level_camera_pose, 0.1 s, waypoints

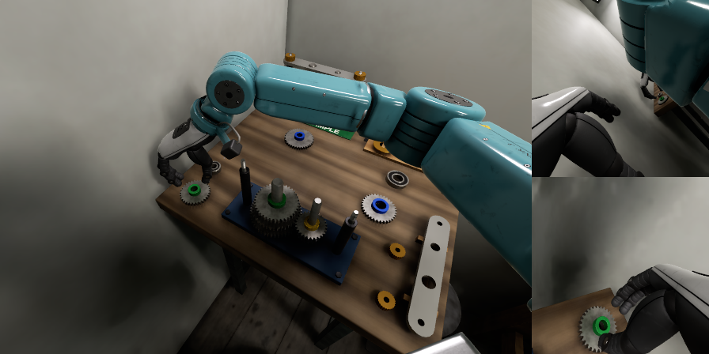R -149 378 317, 1 100 0, -100 1 3, 38, tips 15 20 124, 24 73 125, 7 73 125. L -360 226 -131, 10 88 47, -20 48 -86, 96, tips 15 12 123, 21 -106 124, 4 -106 125. Base. Head -16 50. Camera 432, 0 76 65, 100 0 0
R463594329501600500400501503038t500500500i500500500m500500500 L410557217510588547480548414096t500500500i500500500m500500500 B500500500 E500500

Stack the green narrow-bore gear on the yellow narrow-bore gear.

R462599330500600500400500503038 L410557217510588546481547414096 E501500
